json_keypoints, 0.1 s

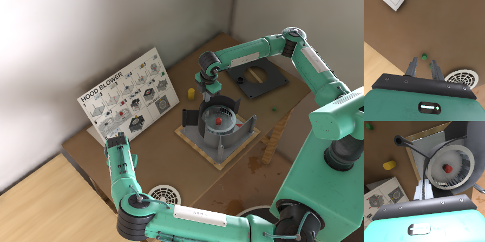R 583 -212 168, 0 0 -100, -96 30 0, 3. L 700 221 50, 0 0 -100, -88 -47 0, 37. Base. Camera 171 607 1277, 32 -48 -81, -84 -55 0
{"right": {"points": [583.1, -211.7, 287.9, 594.7, -215.3, 167.9, 572.3, -208.4, 167.8]}, "left": {"points": [699.5, 220.1, 170.2, 674.7, 207.2, 50.1, 724.5, 234.0, 50.3]}, "base": [0.0, 0.0, 0.000]}

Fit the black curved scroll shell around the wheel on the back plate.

{"right": {"points": [582.9, -211.7, 263.9, 592.8, -214.8, 143.9, 573.7, -208.9, 143.8]}, "left": {"points": [699.5, 220.1, 170.3, 674.6, 207.3, 50.3, 724.5, 234.1, 50.4]}, "base": [0.1, 0.0, 0.000]}
